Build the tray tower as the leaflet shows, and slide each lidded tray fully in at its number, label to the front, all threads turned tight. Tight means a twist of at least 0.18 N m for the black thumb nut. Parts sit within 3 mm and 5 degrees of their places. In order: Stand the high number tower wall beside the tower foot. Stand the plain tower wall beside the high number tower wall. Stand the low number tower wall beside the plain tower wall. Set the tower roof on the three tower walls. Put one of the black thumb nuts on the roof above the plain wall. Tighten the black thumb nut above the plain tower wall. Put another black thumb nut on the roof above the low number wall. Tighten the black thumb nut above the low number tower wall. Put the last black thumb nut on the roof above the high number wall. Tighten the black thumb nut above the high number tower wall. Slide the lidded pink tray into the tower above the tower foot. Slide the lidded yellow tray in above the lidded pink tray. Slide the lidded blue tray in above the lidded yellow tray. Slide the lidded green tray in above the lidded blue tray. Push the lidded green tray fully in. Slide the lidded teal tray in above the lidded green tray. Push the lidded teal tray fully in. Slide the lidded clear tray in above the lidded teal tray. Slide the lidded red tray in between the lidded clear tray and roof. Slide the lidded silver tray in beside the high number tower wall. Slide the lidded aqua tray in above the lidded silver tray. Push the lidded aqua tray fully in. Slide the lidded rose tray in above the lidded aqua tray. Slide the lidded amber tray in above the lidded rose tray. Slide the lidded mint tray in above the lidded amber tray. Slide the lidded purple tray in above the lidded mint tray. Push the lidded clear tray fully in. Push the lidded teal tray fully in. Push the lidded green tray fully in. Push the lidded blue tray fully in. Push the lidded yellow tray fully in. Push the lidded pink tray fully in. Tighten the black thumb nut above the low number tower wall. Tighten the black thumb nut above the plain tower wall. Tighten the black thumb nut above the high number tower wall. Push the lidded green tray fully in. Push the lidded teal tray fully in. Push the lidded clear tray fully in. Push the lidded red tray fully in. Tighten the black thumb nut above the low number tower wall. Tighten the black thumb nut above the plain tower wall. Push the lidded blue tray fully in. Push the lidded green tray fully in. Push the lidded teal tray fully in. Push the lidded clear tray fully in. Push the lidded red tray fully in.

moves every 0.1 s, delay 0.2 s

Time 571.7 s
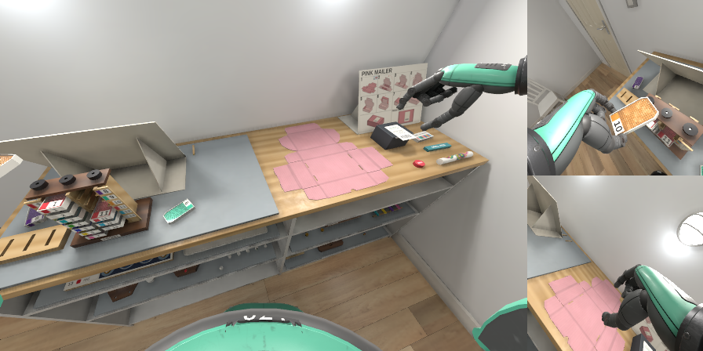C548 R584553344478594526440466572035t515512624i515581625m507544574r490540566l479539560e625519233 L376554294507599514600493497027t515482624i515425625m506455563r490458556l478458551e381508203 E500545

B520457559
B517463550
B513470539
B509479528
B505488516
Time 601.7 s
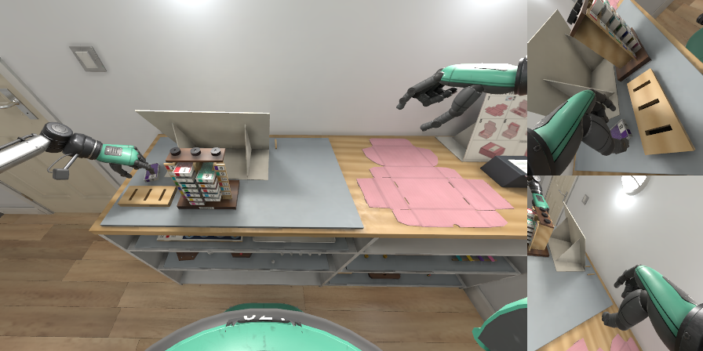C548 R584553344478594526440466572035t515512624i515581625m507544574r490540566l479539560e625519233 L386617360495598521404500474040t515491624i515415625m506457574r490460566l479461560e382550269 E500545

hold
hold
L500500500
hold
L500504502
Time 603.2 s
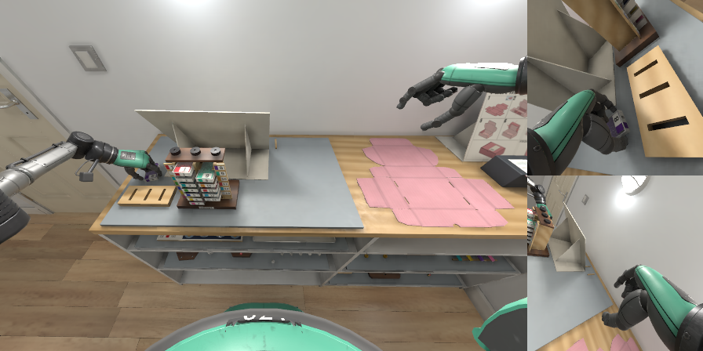C548 R584553344478594526440466572035t515512624i515581625m507544574r490540566l479539560e625519233 L385629367494598520405500469033t515487624i515420625m506457574r490460566l479461560e393555281 E500545

L500500501t500497500i499505500
L500500501500499500500t501500500i499501500
L500499500t501492499i501507499m500500499r500500499l500499499
L500498499t501484497i502514497m500500497r500500497l501500497
L500495500t501479496i503520496
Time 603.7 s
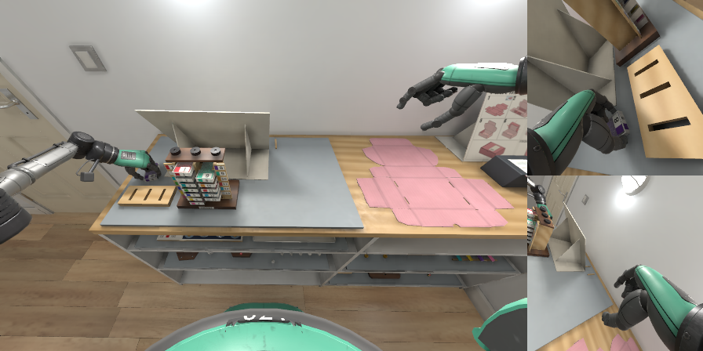C548 R584553344478594526440466572035t515512624i515581625m507544574r490540566l479539560e625519233 L386629368494598520405500469030t515485624i515424626m506457574r490460566l479461559e393556281 E500545

L500489500i502519496m500500497r500500497l501500497
L500483500t501479496i502521495m500500497r500500497l501500497
L500484499m500500497r500500497
L500488499m500500497r500500497l500500498
L500493500
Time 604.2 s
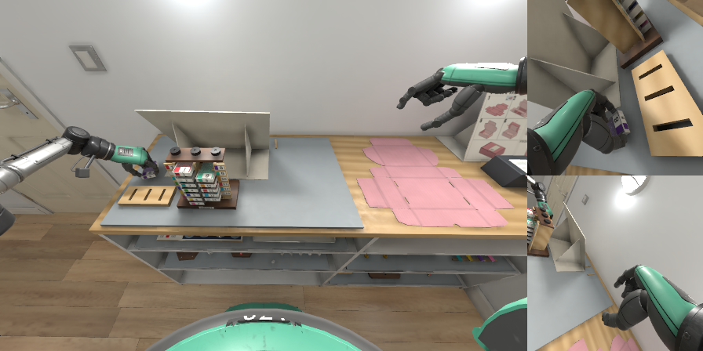C548 R584553344478594526440466572035t515512624i515581625m507544574r490540566l479539560e625519233 L386624368494598520405500469027t515483624i515426625m507457569r490460562l479461555e391554279 E500545

Lm500500497r500499497l500499498
hold
Lm500500497l500499498
L500499499
L502494498500501500500m500499498r499499499l500499499
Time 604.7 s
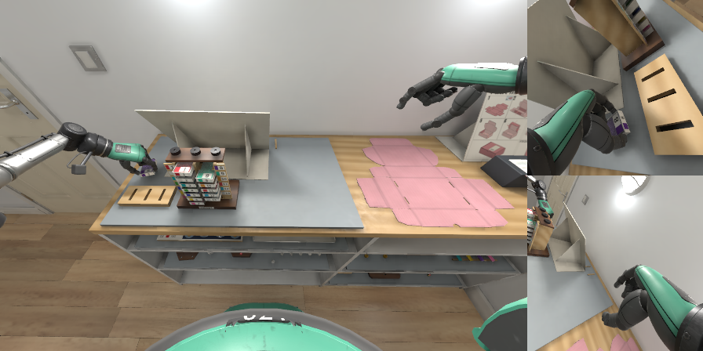C548 R584553344478594526440466572035t515512624i515581625m507544574r490540566l479539560e625519233 L386622368494598520405500469027t515483624i515426625m507457565r490460558l479460552e389552278 E500545

L505487496
L510475492501502500500
L515464488501503501500m500499499r500499499l500499499e479480476
L519454484501503501500e479477474
L522448482502504500500e482480474
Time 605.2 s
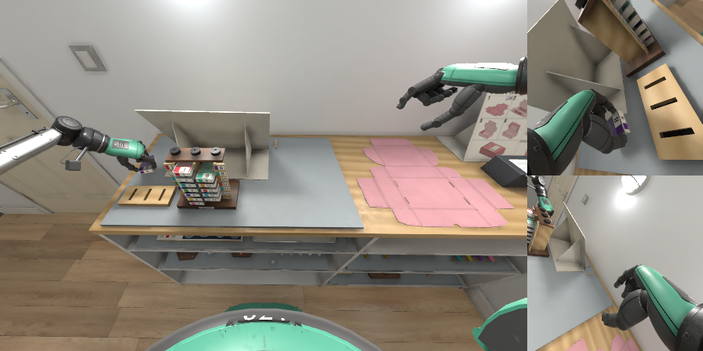C548 R584553343478594526440466572035t515512624i515581625m507544574r490540566l479539560e625519232 L389614365494598521404500471027t515483624i515426625m507456563r490459557l478459551e385550274 E500545

L524446481502504500500r500498499e485482476
L525446481501504500500e489484481
L527448479501504499500e491487483
L530451477501504499500e492487482
L534457474501504500500
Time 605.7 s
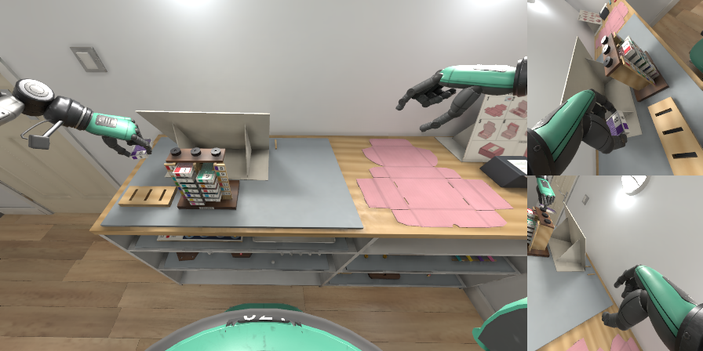C548 R584553344478594526440466572035t515512624i515581625m507544574r490540566l479539560e625520233 L401587356494597524403500478028t515483624i515426625m507455562r490457556l478458550e376540261 E500545

L538462471501505500500
L542469468501505500500
L545477466501504500500
L548485465501504500500
L549493464501504499500
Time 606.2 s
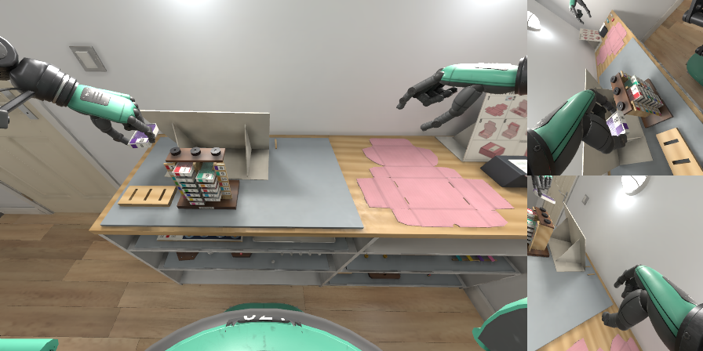C548 R584553344478594526440466572035t515512624i515581625m507544574r490540566l479539560e625519233 L422566341496596528401500485028t515483624i515426625m507455562r490457556l478458550e372534251 E500545

L549502464501504499500
L547509464501505499500
L541520468501505499500
L534530474502504499500
L524537483502504499500
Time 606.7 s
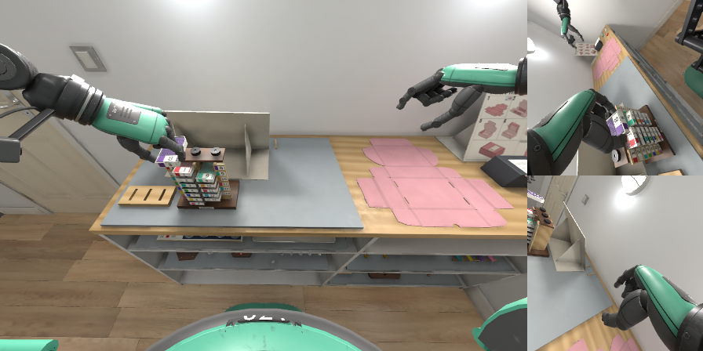C548 R584553344478594526440466572035t515512624i515581625m507544574r490540566l479539560e625519233 L447566322498595530400500493028t515483624i515426625m507455562r490457556l478458550e371533246 E500545

L514538490501504499500
L506531495
L501521498500501500500
L500510500
hold
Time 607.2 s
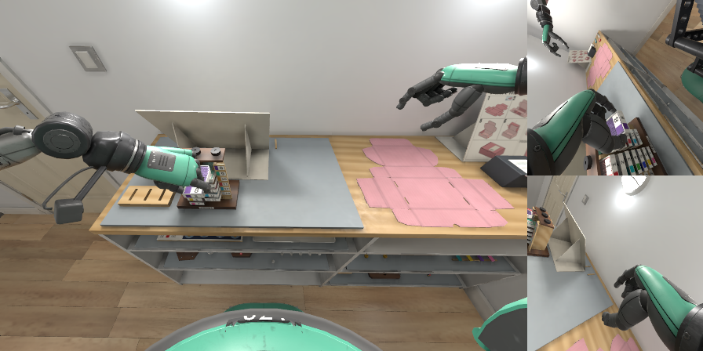C548 R584553344478594526440466572035t515512624i515581625m507544574r490540566l479539560e625519233 L457584315500595532400501498028t515483624i515426625m507455562r490457556l478458550e371536246 E500545

L500500500
hold
hold
L499500502499501501500
L499500504497502502500
L499500507496502502500
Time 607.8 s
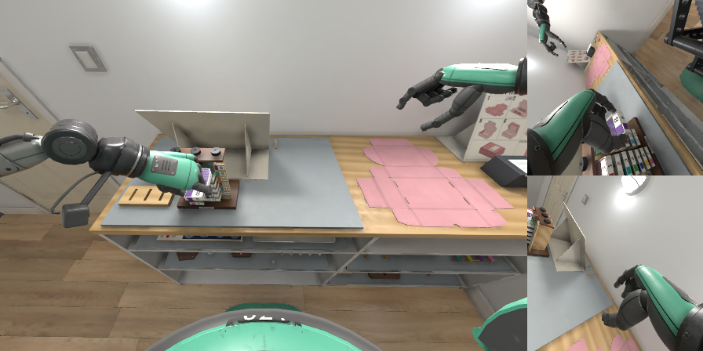C548 R584553344478594526440466572035t515512624i515581625m507544574r490540566l479539560e625519233 L457586315500595532400500499028t515483624i515426625m507455562r490457556l478458550e371536246 E500545

L499500510497501502500
L500500512
L500499512t500479496e504498512
L500499509500500500500
L500499507
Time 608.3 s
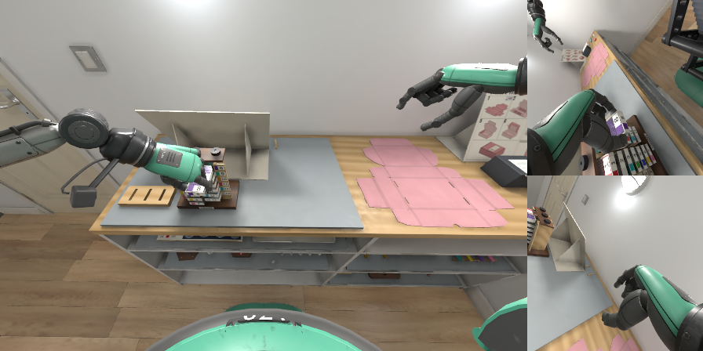C548 R584553344478594526440466572035t515512624i515581625m507544574r490540566l479539560e625519233 L456586320498596528400497501028t515483624i515426625m507455562r490457556l478458550e373538252 E500545

hold
hold
hold
L500500505
L500500509
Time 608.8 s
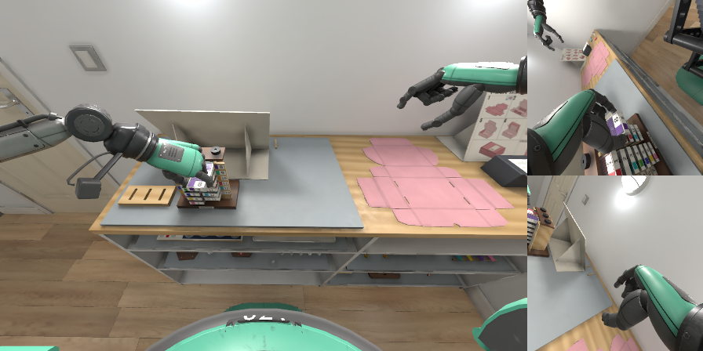C548 R584552344478594526440466572035t515512624i515581625m507544574r490540566l479539560e625519233 L456586322498596528400497501027t514483624i515425625m507455562r490457556l478458550e373537255 E500545

L500501514
L500501517
L499500516
L500501510t500485497i501516497
Lt501495499i501505499
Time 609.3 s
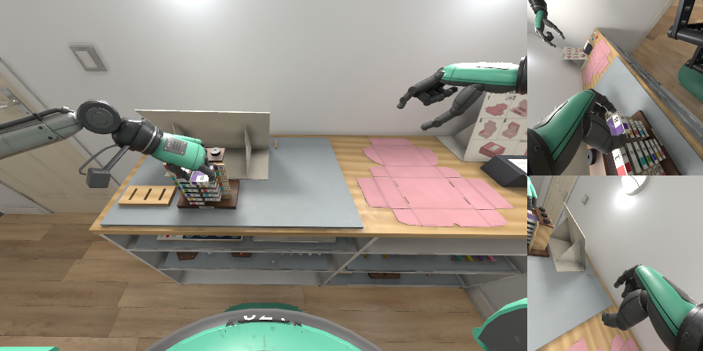C548 R584552344478594526440466572035t515512624i515581625m507544574r490540566l479539560e625519233 L456586328498596528400498501027t515483624i515425625m507455562r490457556l478458550e375538258 E500545

L500500501t501501500i501500500
Lt501501500i501499500
Lt500501500i500498500
Lt500502500i500498500
Lt500505500i500494500m500501502r500501501l500501501
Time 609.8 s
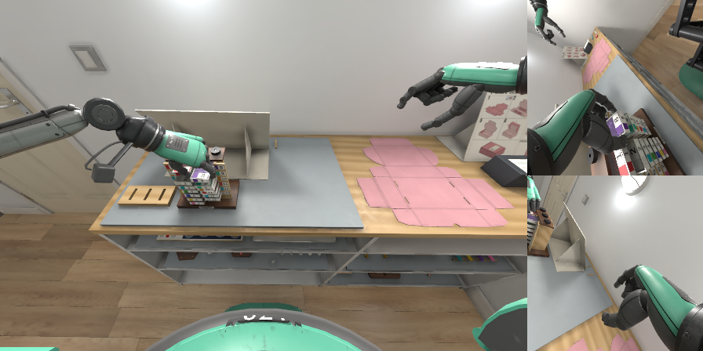C548 R584553344478594526440466572035t515512624i515581625m507544574r490540566l479539560e625519233 L456586330498596528400497501031t515485624i516424625m507455562r490457556l478458550e375538260 E500545

Lt500505500m500501506r500501502l500501503
L500499499i499495500m500500507r500502506l501503504
Lm500500506r500501504l501502506
Lm500500506r500502506l500501503
Lr500501505l500500502
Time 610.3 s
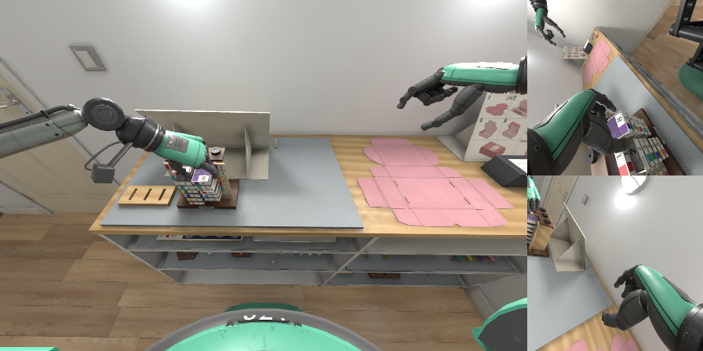C548 R584553343478594526440466572035t515512624i515581625m507544574r490540566l479539560e625519233 L456586330498596528400497501039t515490624i515417625m507456569r490459560l479461555e375538260 E500545

Lm500501503l500500502
hold
L500500499r500500501
L500501495r500500501l501500502
L500503491
L501504486
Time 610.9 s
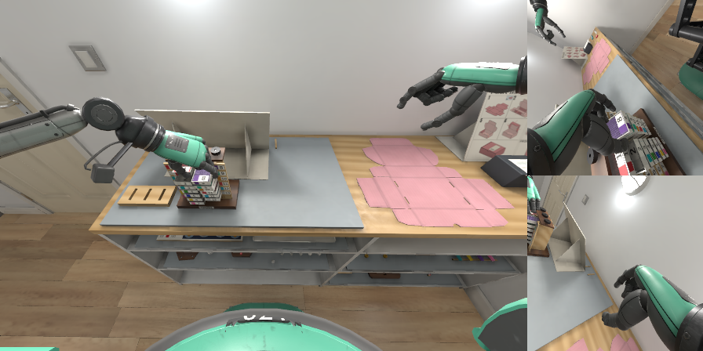C548 R584553343478594526440466572035t515512624i515581625m507544574r490540566l479539560e625519233 L456586330498596528400497501039t515490624i515417625m507457574r490460565l478461558e375538260 E500545

L504505483t500499500
L509504488500500498500
L514504496
L513503505499500498500
L508501511
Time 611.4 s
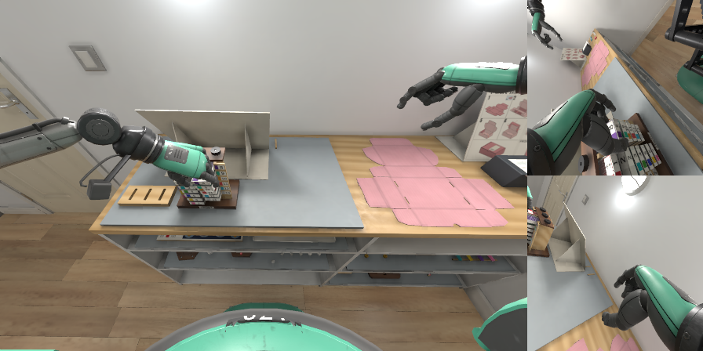C548 R584552344478594526440466572035t515512624i515581625m507544574r490540566l479539560e625519233 L458588323499596528400498501038t515490624i515417625m507457574r490460566l479461560e374538256 E500545

L503498514
L500496514
L500496513
L500497511
L500498507
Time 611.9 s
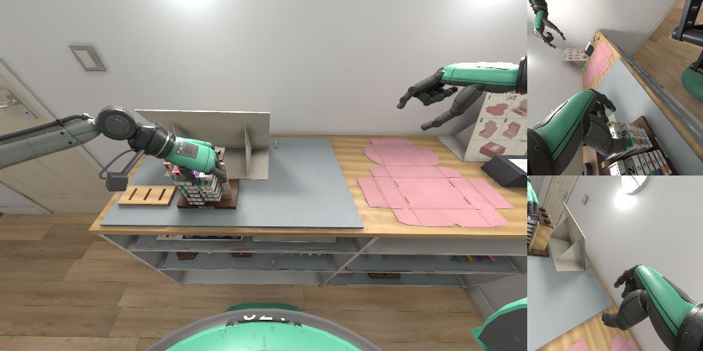C548 R584553343478594526440466572035t515512624i515581625m507544574r490540566l479539560e625519233 L462588328500596527400500501038t515490624i515417625m507457574r490460566l479461560e376539262 E500545

hold
L499499499t499500500
L500500497t498500500
L500500495
L500500492
